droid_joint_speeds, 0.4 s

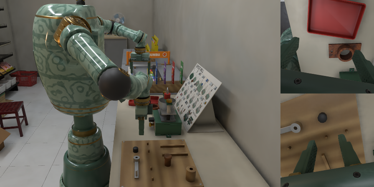R joints 59 56 -94 128 82 -92 108, 289 -221 935, 0 0 -100, 8 100 0, 40. L joints 62 79 -76 132 105 -98 -21, 308 332 1040, 0 0 -100, 97 -26 0, 98. Torso joints 453. Base. Camera 242 -1132 1431, 4 94 -34, 100 -4 0

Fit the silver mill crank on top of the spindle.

[-0.34, 0.46, -0.05, -0.10, -0.49, 0.59, -0.66, 0.63, 0.00, 0.00, 0.00, 0.00, 0.00, 0.00, 0.00, 0.11, 0.000, 0.000, 0.000, 0.000]
